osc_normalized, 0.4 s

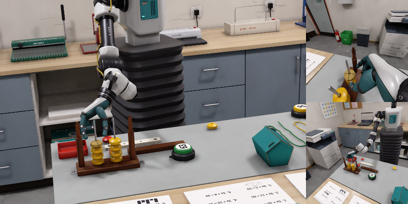R 602 -467 922, 59 -12 -80, -20 -98 -1, 33, tips 15 14 124, 15 79 126, 6 44 75, -10 40 66, -22 39 60. Base. Camera 2218 -930 1590, -87 37 -32, 41 91 -6

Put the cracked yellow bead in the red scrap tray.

[0.128, -0.023, -0.099, 0.000, 0.000, 0.000, 0.32, 0.000, 0.000, 0.000, 0.000, 0.000, 0.000, 0.000, 0.000, 0.000, 0.000, 0.000, 0.000, 0.000, 0.000, 0.000, 0.000, 0.000, 0.000]
